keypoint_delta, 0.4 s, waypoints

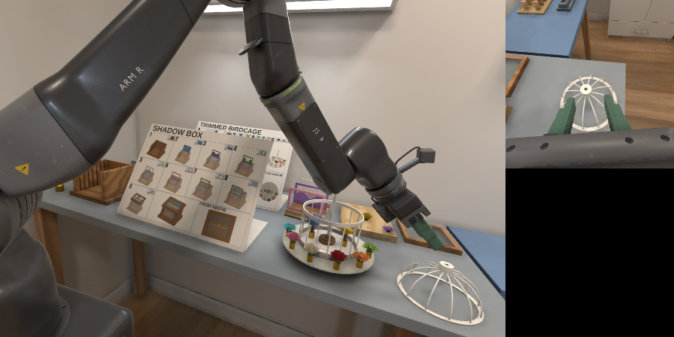R 370 225 453, 73 68 -10, -14 0 -99, 42. Base. Camera 1162, 2 25 97, 100 -9 0

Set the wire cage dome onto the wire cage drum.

R544529500500500505502500505 B500500500
